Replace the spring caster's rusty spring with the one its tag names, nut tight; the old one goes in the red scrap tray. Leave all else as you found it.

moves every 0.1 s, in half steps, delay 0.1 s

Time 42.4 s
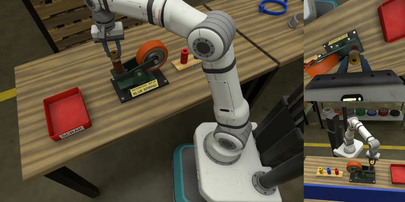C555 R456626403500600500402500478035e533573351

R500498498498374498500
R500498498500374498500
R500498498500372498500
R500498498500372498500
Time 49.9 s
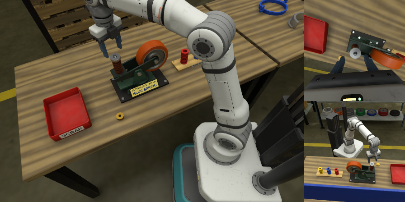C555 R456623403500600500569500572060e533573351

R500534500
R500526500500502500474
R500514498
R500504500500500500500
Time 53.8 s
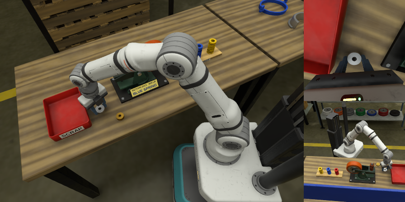C555 R431679371500600500569500573043e512582345

R500504500
hold
hold
R500502500498500498515
hold
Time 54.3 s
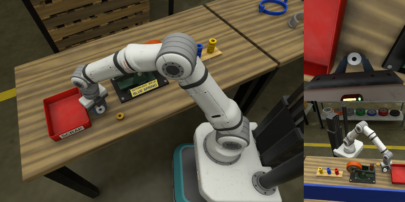C555 R431680371500600500569500573043e511582345

R500500500500500500500
hold
hold
hold
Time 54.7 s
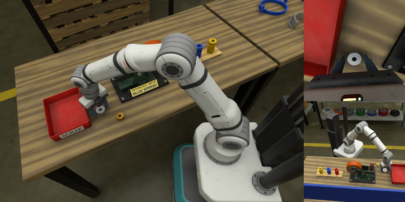C555 R431680371500600500569500573058e511583345

R500490500
R500474502
R500450502
R502430502
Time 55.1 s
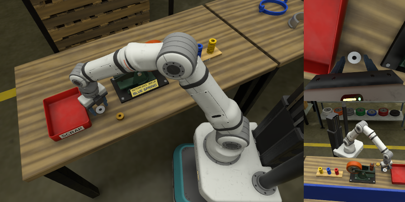C555 R431675371500600500569500573058e513581345

R504404504
R506388508
R510380514
R516380520
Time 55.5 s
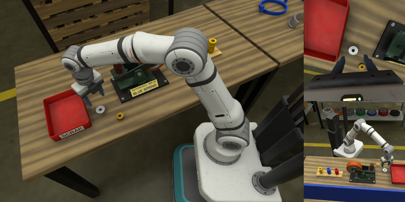C555 R432656372500600500569500573058e517578344

R523382530
R531390541500502500497
R541402555
R551414567
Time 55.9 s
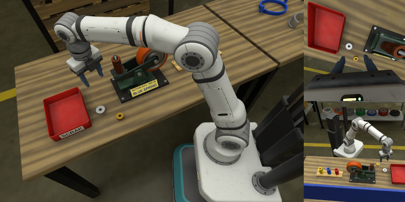C555 R437632379499600500569501572058e523575345

R558434579
R562454583500502498500
R558474577
R549490563
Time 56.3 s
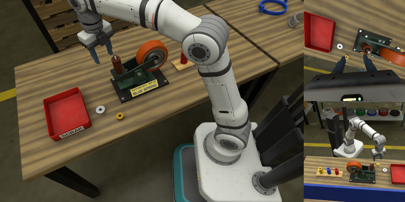C555 R449620395500600500570500572055e529574349

R533512541
R520532524
R508554512
R504568504
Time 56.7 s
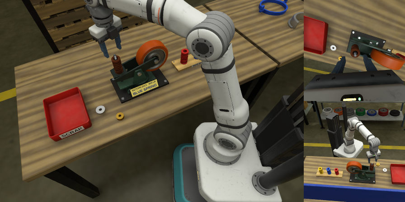C555 R456624403500600500570500572055e532573351

R500564500
R500550498
R500534498
R500524498500500500473
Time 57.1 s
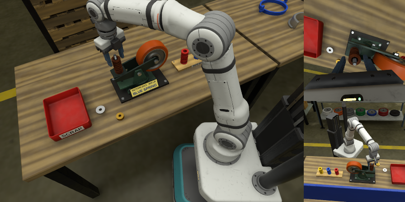C555 R456636403500600500570500572055e533573351

R500512500
hold
hold
hold
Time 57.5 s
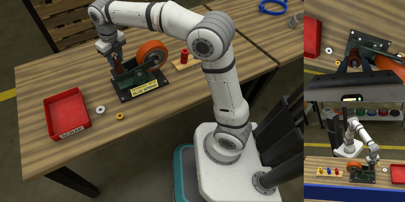C555 R456638403500600500570500572037e533573351

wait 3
R500490500
R500478500
R500458500
R500440500
